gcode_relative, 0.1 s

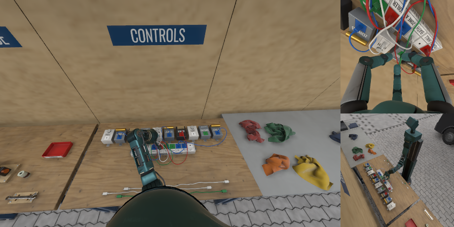R 565 53 175, 46 5 -89, -7 100 2, 25, tips 0 -21 152, 18 10 152, -18 10 152. Base. Camera 110 -12 876, 69 -11 -72, -16 -99 0

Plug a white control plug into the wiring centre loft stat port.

G91 G1 X-20.5 Y10.0 Z-2.7 A6.8 B1.2 C-2.9 S26.6
